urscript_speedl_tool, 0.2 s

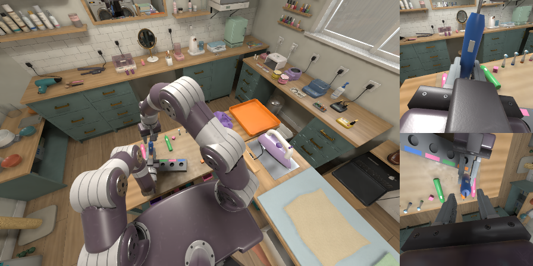R -265 598 390, -26 97 -4, -82 -24 -52, 44. L -294 714 386, -17 -1 99, 95 26 17, 26. Base. Camera 865, 0 81 59, 100 0 0

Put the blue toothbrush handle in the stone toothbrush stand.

speedl(in_tool([-0.002, -0.005, 0.167, 0.00, 0.00, 0.00]), a=5) # right
rq_move(137) # right
speedl(in_tool([-0.001, -0.002, -0.001, 0.00, 0.00, 0.00]), a=5) # left
rq_move(255) # left
set_base([0.000, 0.000, 0.00])
